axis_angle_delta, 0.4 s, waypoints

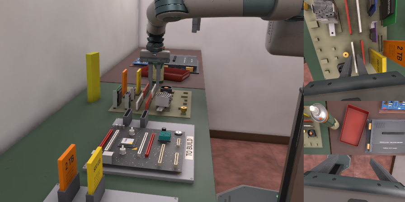R 475 -298 270, 0 0 -100, 0 -100 0, 128. L 590 118 40, 0 0 -100, 99 13 0, 19. Base. Camera 265 1342 411, 25 -91 -33, -96 -27 3

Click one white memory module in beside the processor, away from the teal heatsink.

right position: 0.0 0.0 0.0
left position: 0.0 0.0 -0.1; rotation: 0.98 -0.17 -0.03 0.1; gripper: 0.0
base: 0.0 0.0 0.0
